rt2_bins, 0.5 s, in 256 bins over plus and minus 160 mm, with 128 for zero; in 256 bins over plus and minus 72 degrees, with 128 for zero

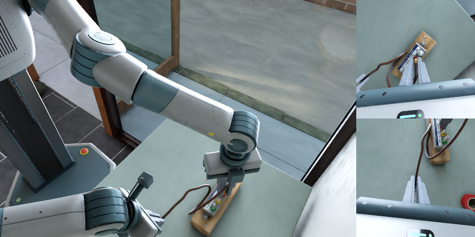R 711 42 857, 5 42 -91, 99 -12 0, 6. L 798 220 879, 0 0 -100, 63 77 0, 12. Camera 931 -133 1567, -44 51 -74, 75 66 1

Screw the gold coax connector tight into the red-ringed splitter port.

0 128 128 128 128 128 128 254 128 128 128 128 128 79 255
